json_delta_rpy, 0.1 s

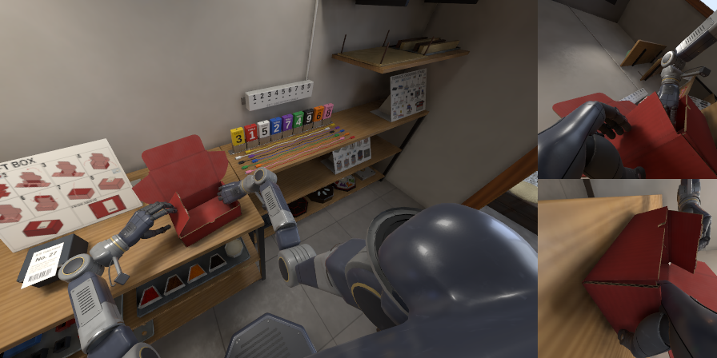R 623 -112 844, 66 6 -75, -9 100 0, 6, tips 12 36 123, 20 57 125, 4 58 125, -12 59 121, -28 60 109. L 564 115 920, 39 -67 -63, -25 58 -78, 55, tips 15 -12 125, 21 -81 125, 4 -83 125, -12 -84 122, -27 -86 109. Base. Head -28 46. Camera 102 -36 1475, 61 -32 -72, -47 -88 0

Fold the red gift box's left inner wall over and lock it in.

{"right": {"grip": 0.00}, "left": {"position": {"x": 2.9, "y": -5.3, "z": -3.9}, "rotation": {"roll": 5.2, "pitch": 1.0, "yaw": -1.2}, "grip": 0.61}}
